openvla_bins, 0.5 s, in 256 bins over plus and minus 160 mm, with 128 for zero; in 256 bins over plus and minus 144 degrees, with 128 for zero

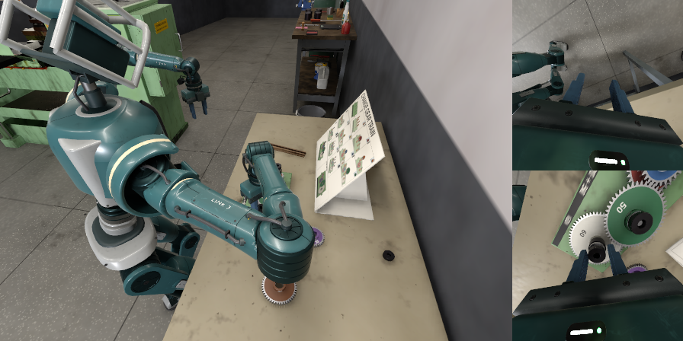R 16 114 784, 3 75 66, 79 -42 44, 36. L -255 -257 1147, 3 75 66, 77 -44 46, 46. Base. Camera 687, -3 -75 -66

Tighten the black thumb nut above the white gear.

128 128 128 126 86 91 83 128 128 128 128 128 128 108 128 128 128
